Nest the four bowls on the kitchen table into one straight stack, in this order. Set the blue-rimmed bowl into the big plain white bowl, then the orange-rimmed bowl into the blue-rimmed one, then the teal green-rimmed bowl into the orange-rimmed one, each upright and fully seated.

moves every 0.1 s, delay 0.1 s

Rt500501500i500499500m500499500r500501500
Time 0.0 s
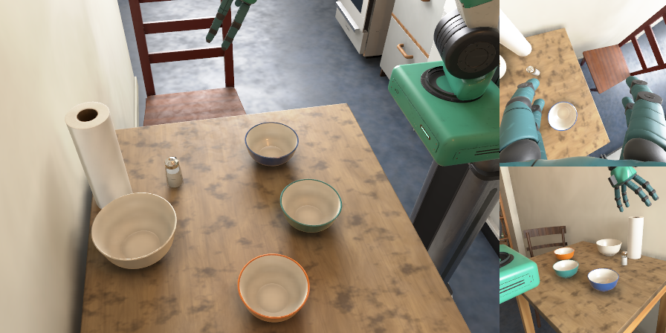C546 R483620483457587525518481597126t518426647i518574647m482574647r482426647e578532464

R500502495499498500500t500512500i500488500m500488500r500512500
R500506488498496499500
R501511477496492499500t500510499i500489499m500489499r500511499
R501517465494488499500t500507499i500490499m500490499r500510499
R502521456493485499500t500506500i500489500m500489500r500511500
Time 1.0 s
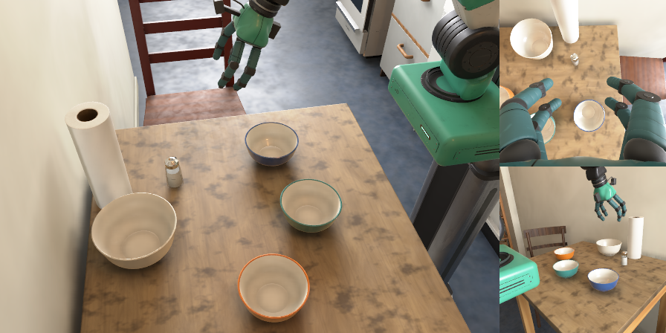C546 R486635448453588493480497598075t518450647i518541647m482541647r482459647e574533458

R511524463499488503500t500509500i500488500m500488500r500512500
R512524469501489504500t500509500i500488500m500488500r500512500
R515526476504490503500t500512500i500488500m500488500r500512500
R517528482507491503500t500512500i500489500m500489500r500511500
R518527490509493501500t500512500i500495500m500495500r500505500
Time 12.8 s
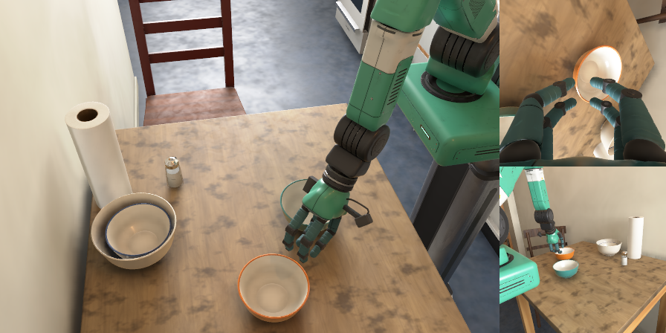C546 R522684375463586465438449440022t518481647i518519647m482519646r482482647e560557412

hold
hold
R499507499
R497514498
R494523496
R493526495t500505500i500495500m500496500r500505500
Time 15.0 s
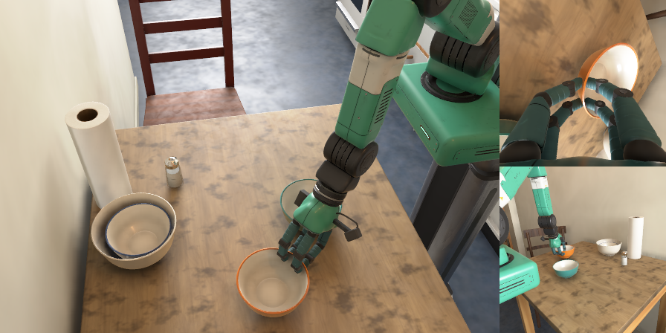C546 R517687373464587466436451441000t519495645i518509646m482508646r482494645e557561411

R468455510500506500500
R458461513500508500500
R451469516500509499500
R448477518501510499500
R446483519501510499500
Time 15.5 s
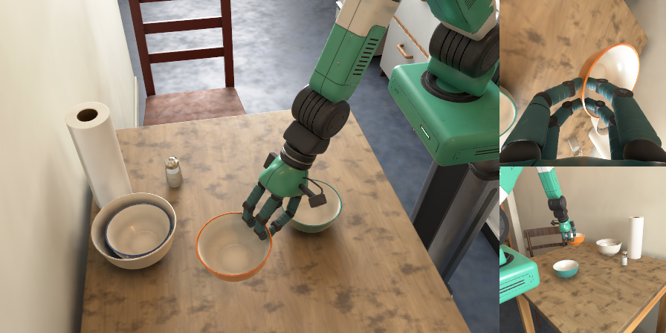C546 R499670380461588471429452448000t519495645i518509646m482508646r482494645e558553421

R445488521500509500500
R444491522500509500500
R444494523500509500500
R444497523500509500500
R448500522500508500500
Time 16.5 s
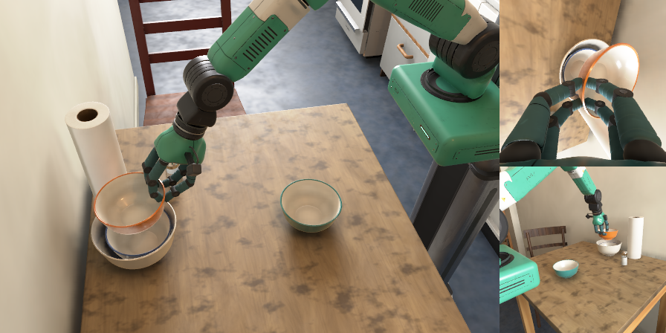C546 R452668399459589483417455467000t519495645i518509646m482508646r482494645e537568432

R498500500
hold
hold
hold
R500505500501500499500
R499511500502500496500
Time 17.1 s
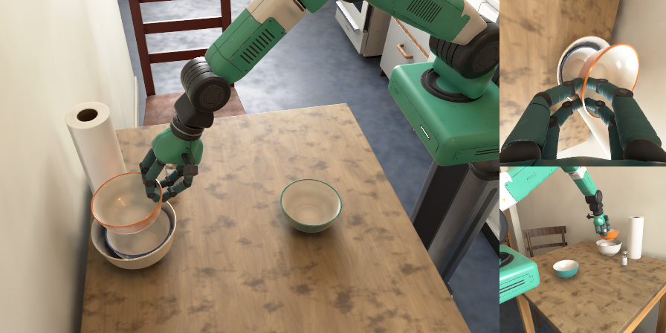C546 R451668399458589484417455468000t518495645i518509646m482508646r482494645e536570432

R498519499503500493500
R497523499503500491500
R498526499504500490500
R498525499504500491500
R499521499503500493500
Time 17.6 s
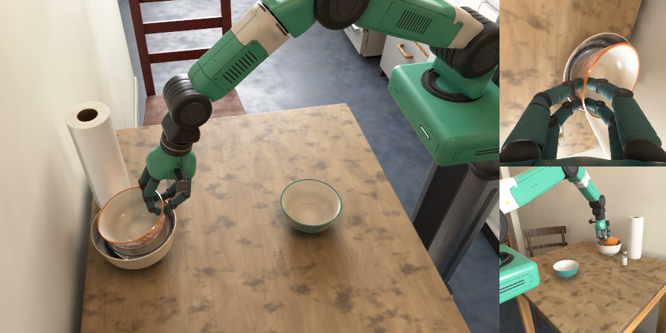C546 R451679399472595489411470465000t518495645i518509646m482508646r482494645e530580430

R499516500502500495500
R499510500501500496500
R499508500501500496500t500521488i500466478m500466478r500531480
Rt500508496i500487494m500487494r500512494
R499501500t500499500i500501500m500501500r500499500
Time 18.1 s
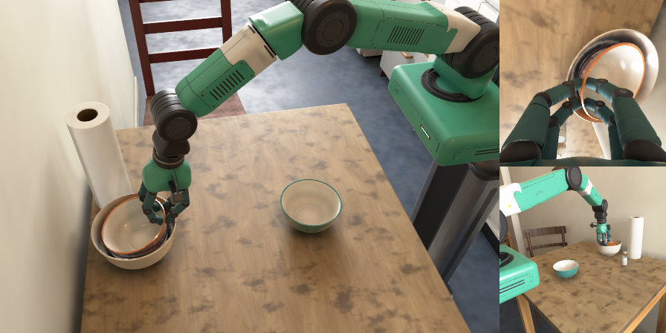C546 R450686399481598492409479464000t519494646i518508646m482508646r482494646e526592429

R499498499t500497500i500503500m500503500r500497500
R499497499t500496500i500505500m500505500r500496500
R499495500t500489500i500511500m500511500r500488500
R500492500t500487500i500509500r500487500
R501489500500500501500t500492500m500507500r500490500
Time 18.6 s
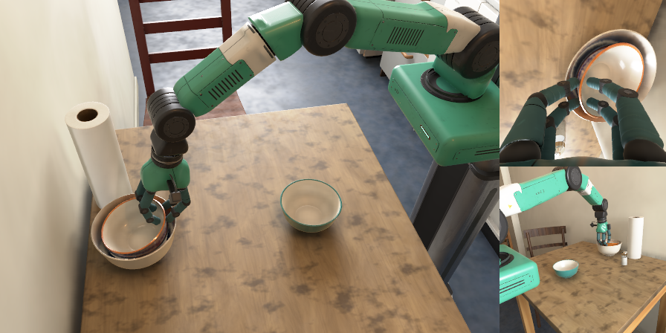C546 R450685399481598492409479465015t519485646i518516646m482516646r482486646e526592429

R500486500499500503500r500496500
R496485498499500504500t500501501m500500501r500500501
R492489497499500503500
R490498496499500502500
R491506497
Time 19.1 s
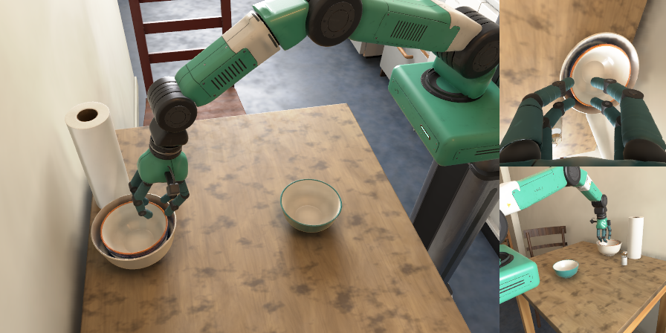C546 R447679398476597491410474465024t519480647i518520646m482520647r482480647e527588429

R495512498
R498514499
R500512500
R500508500
R500504500
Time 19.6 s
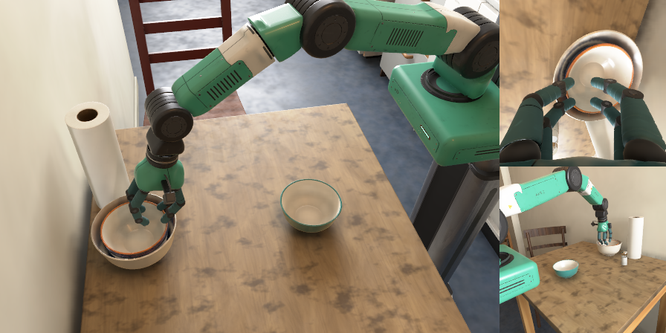C546 R446684397476597491410474465024t519480647i518520646m482520647r482480647e526593428

hold
Rt500499500
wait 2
R506495501500500501500i500499501r500501500
R513489502499499503500t499500500
R526485503498499506500
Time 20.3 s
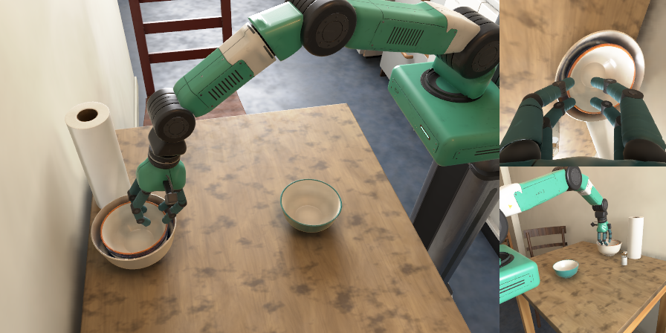C546 R448683397474596490411472465024t518480647i518520647m482520647r482480647e527588429

R537485504497498507500t500501500i500499500
R547487504496497508500
R553489505496497509500
R557491506497497508500
R560492506497497507500
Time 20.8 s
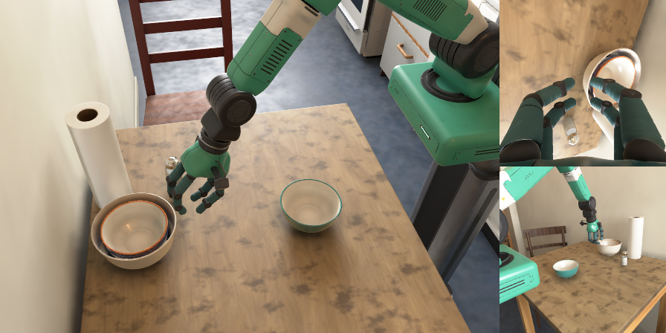C546 R471676399461590483418457463022t518481647i518519647m482520647r482481647e542563431

R559495505498496504500
R559496505499495502500
R553497504500496500500
R544498503
R533500502500501499500
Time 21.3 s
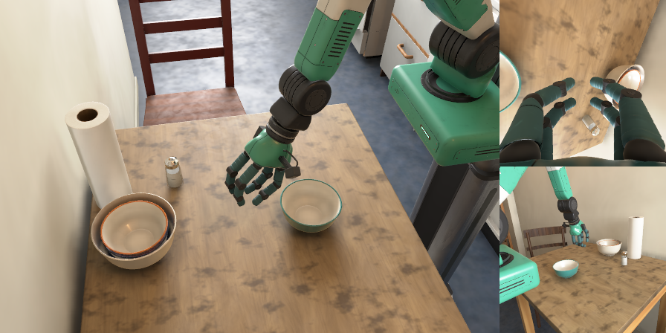C546 R499674402458588478422452459022t518481647i518519647m482520647r482481647e554551431

R525500501500506499500
R523500501500510499500
R526500501500513500500
R531500501500515500500
R535500502500518500500
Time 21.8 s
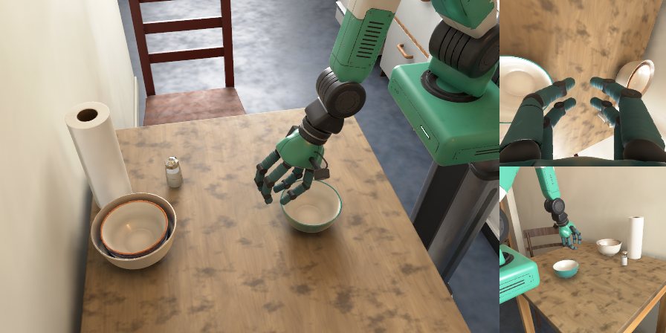C546 R512674402455588485416453474022t518481647i518519647m482520647r482481647e562547426

R538501502501519499500
R541502503501520499500
R542503503500520500500
R542505504500521500500
R542508504500520500500
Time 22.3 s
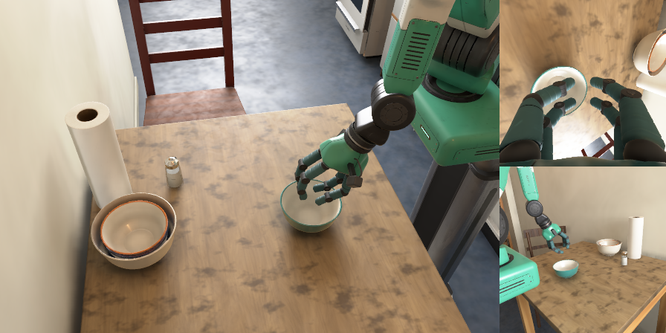C546 R531674404453588500412453501022t518481647i518519647m482520647r482481647e571546419

R542511503501520500500
R536514503501519500500
R527518503500517500500
R516518503500513499500
R507514502500509499500
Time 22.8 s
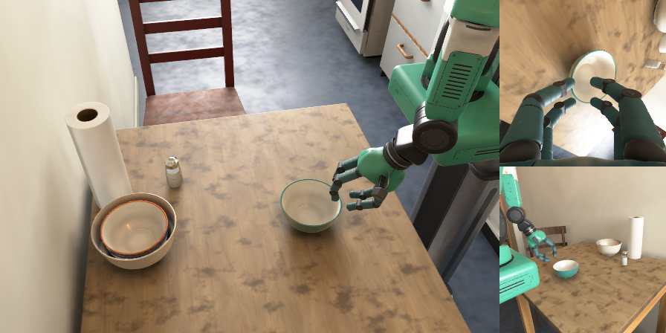C546 R549682406456588516417453530022t518481647i518519647m482520647r482481647e581551404

R501508501500505500500
R499503500500503500500
R500501500
hold
hold
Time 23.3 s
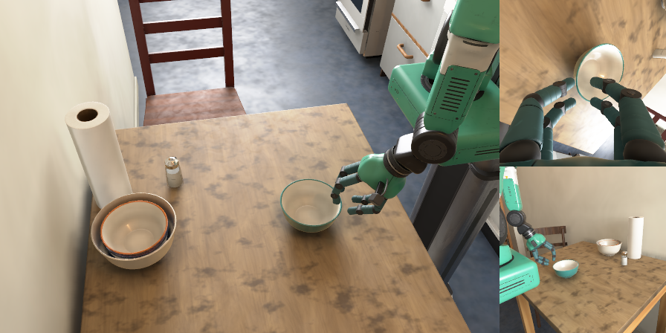C546 R549684406457588519419453535022t518481647i518519647m482520647r482481647e580553402

hold
R498507501500499500500
R496515501
R494523502
R494526502t500505500i500494500m500494500r500506500
R495523502
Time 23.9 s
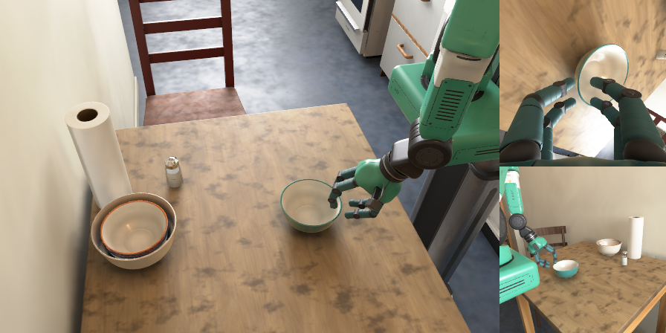C546 R548689407457588519419453534022t518481647i518519647m482520647r482481647e577558398

R496517501t500505500i500494500m500494500r500506500
R498508501t500505500i500494500m500494500r500506500
Rt500505500i500494500m500494500r500506500
R500500500t500505500i500494500m500494500r500506500
Rt500505500i500499499m500498499r500506499
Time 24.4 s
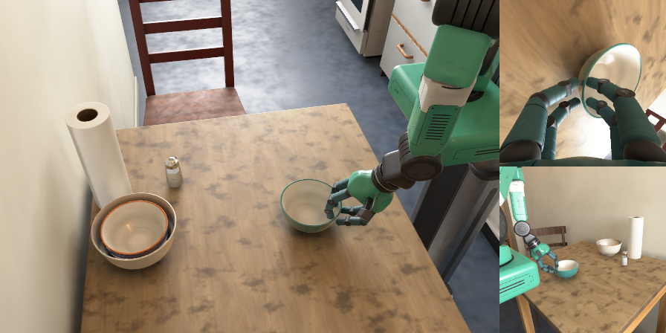C546 R546696407457588518419453534005t518490647i518511647m482511648r482490647e572566394

Rt500505500r500501499
Rt500506497i500487494m500487494r500511495
Rt500517490i500469483m500469483r500527484
Rt500521486i500463477m500463477r500533479
R500499500i500466479m500466479
R500495500
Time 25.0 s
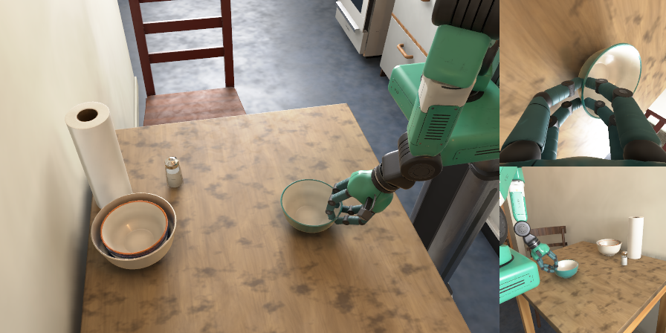C546 R546697407457588518419453534000t519493646i518508646m482508646r482493646e572566394

R499489500500498500500
R497483501500494500500
R494480503500489500500t500522487i500465477m500465477r500533478
R489478504500484501500t500524484i500461473m500461472r500537474
R484476504500481501500t500526483i500460471m500459470r500538472
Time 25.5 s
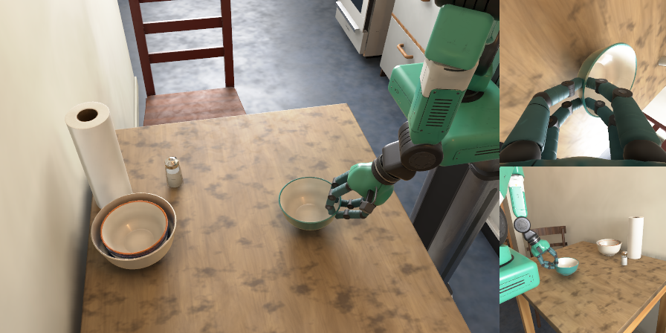C546 R545691408456589515416454528000t519494645i518508646m482508647r482493646e573560399

R479477504500481501500t499528481i500457467m500456466r500541468
R475480504500481500500
R473484503500480500500m500457466
R472486502500480501500
R472488502500481501500
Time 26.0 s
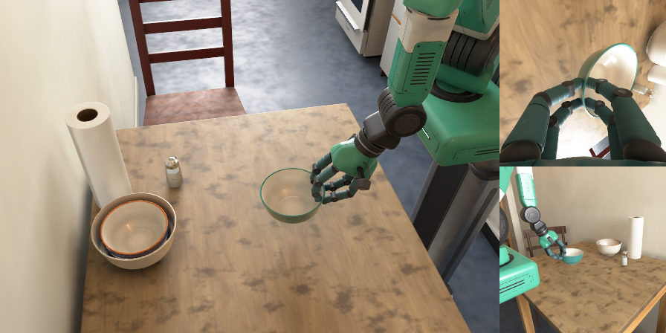C546 R533680409454589497411454495000t519494645i518508646m482508646r482493646e567549418

R471489501500481501500
R471490500500481500500
R473491500500481500500
R472492499500484500500
R468492498500488501500
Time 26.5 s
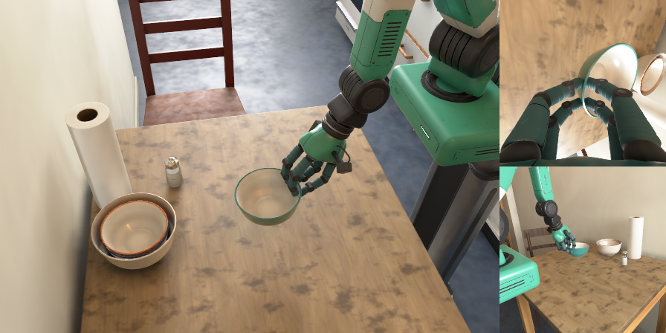C546 R519675409458589483418454466000t519494645i518508646m482508646r482493646e561546431

R460491497
R451490496499500501500
R445489494499504500500
R443490493500504500500
R443491491500504501500
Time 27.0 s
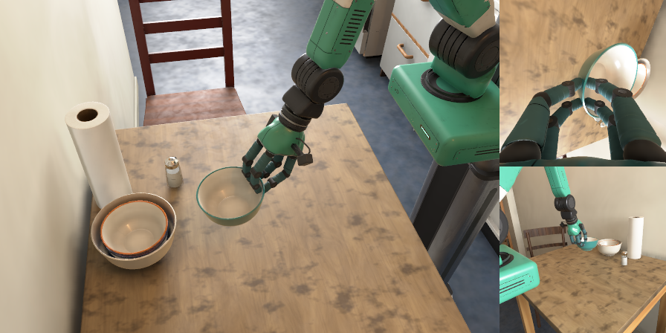C546 R495671407459589480420454462000t519494645i518508646m482508646r482493646e554550435

R443492491500503501500
R443493490500503501500
R443495489500503501500
R447496489
R453497490499502501500
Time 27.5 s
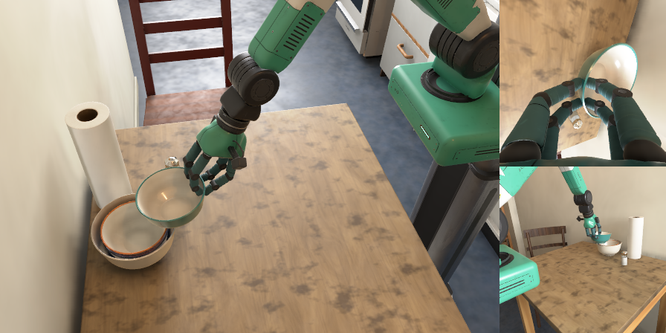C546 R466668402458589483417455466000t519494645i518508646m482508646r482493646e542561434

R463498492
R475500494
R486501497
R493500499
R497500500
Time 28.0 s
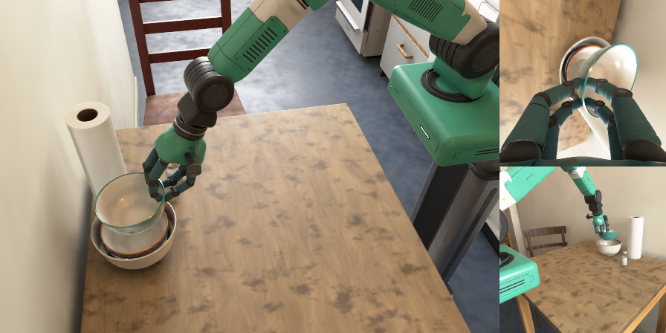C546 R452668399458589483417455467000t519494645i518508646m482508646r482493646e536569432

hold
hold
hold
R500506499501500499500
R500514499501500497500
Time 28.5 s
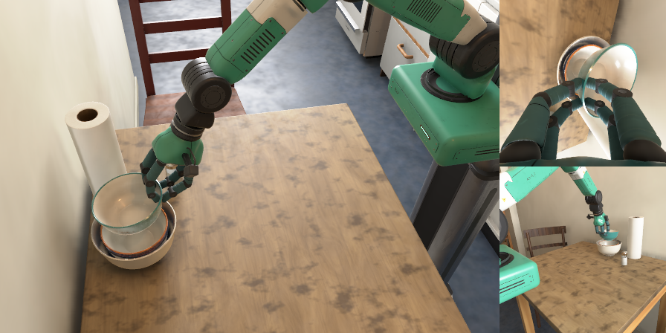C546 R451668399457589483417454467000t519494645i518508646m482508646r482493646e536570432

R499524499502500494500
R498529500503500493500
R499529500503500493500
R499524500502500495500
R500516500501500496500
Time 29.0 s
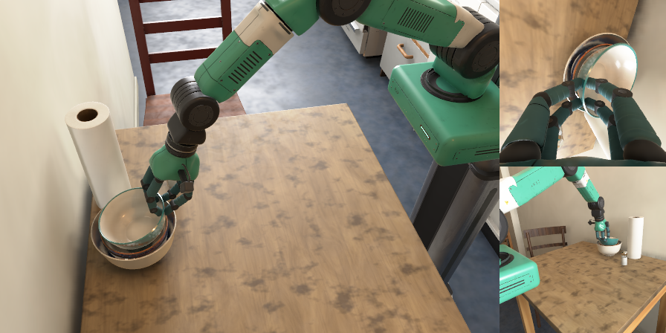C546 R451681399468594487413466466000t519494645i518508646m482508646r482494646e530582430

R500512500501500497500t500521487i500465477m500464476r500533479
R500507500501500498500t500508496i500487494m500486494r500512494
R500503500t500499500i500501500m500501500r500499500
R500499499t500497500i500503500m500503500r500497500
R500498499t500496500i500505500m500505500r500496500
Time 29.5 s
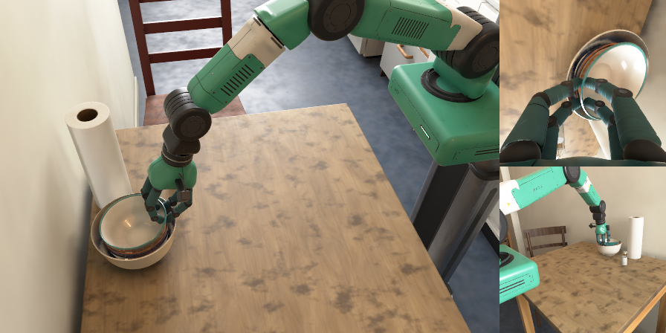C546 R451685399471595489412469465000t519492646i518509646m482509647r482492646e528585429

R500495499t500488500i500511500m500512500r500488500
R500492500i500511500m500510500
R500487500t500493501i500507500m500507500r500492500
R499484500m500502500
R495483498
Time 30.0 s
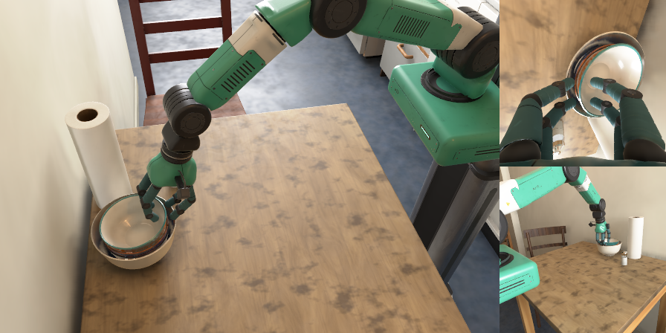C546 R451681399471595489412469465024t519480646i518520646m482520647r482480646e529582430

R491487497
R489496496
R490504496
R494508498
R498509499
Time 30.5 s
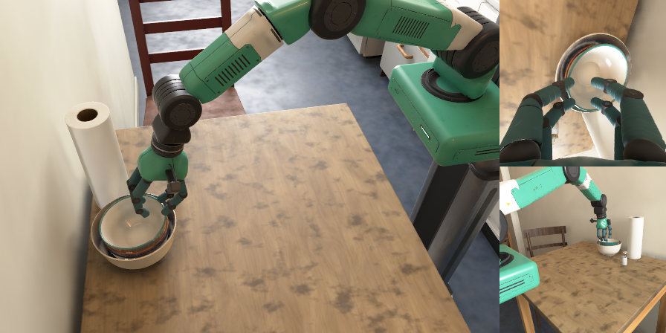C546 R447678397471595489411469465024t519480647i518520646m482520647r482480646e528585429

R500508500
R500506500
hold
hold
hold
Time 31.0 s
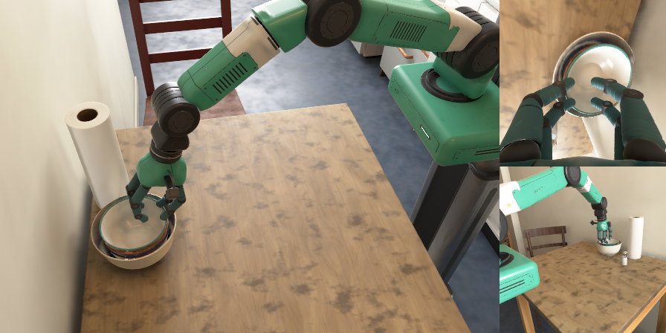C546 R446681397471595489412469465024t519481646i518520646m482520647r482480646e527588429

R502494501499500501500t500485500i500512500m500512500r500488500
R505485502499500503500t499475499i500519500m500519499r500481500
R511474504498500505500m500517499
R516467506498500506500t500491500i500510500m500510500r500490500
R521463509497500506500t500501501
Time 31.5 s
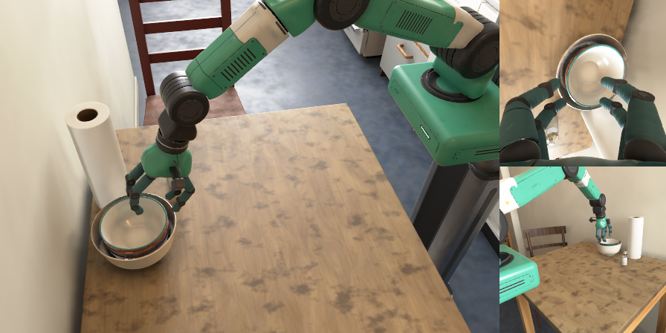C546 R450672399466593486414463466064t518458646i518538647m482538646r482462646e533576431

R525463510497500507500
R529465512497500507500
R532468512498500507500
R532471513498500505500
R531474512499500503500
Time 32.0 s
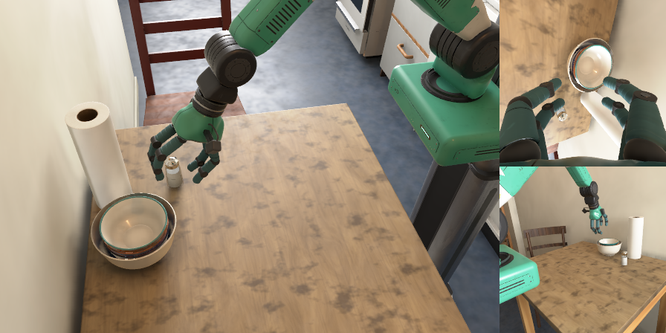C546 R463656404455588483418452468062t518461647i518539647m482539647r482461647e545557436

R524481510
R516488506500500500500
R508495503
R503498502
hold
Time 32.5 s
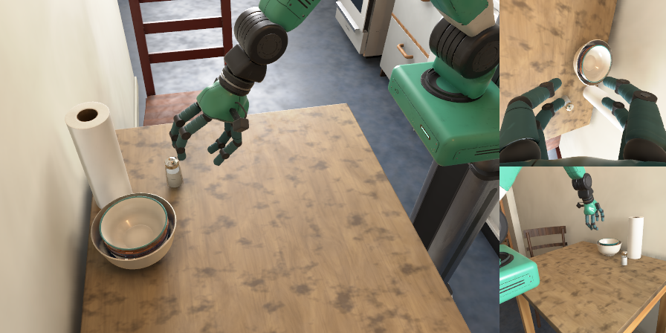C546 R472649407453587482419450468062t518461647i518539647m482539647r482461647e556547440

R500500500
hold
hold
hold
hold
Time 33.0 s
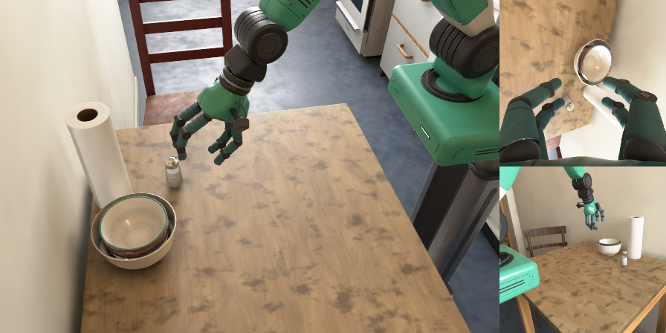C546 R472649407454587482419450468062t518461647i518539647m482539647r482461647e556546440

hold
hold
hold
hold
hold
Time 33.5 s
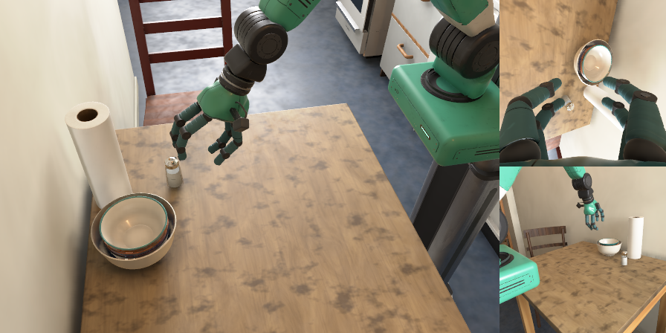C546 R472649407454587482419450468062t518461647i518539647m482539647r482461647e556547440

done
